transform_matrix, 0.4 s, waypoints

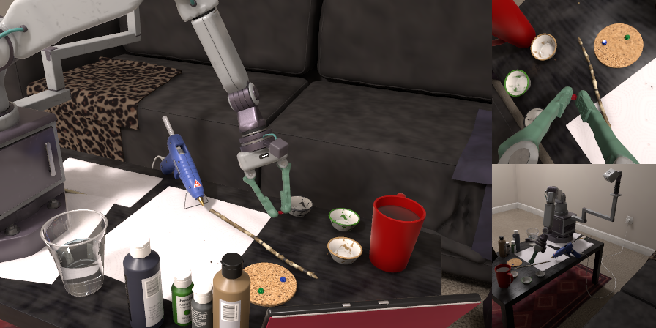R 487 195 64, 44 -19 -88, -78 -56 -27, 8. Camera 678 -470 502, -33 83 -45, 92 38 3
matrix: 0.443 -0.783 0.438 0.487 -0.803 -0.563 -0.194 0.195 0.399 -0.266 -0.878 0.064; gripper: 0.008

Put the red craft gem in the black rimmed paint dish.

matrix: 0.699 -0.463 0.545 0.496 -0.423 -0.882 -0.207 0.257 0.577 -0.086 -0.812 0.060
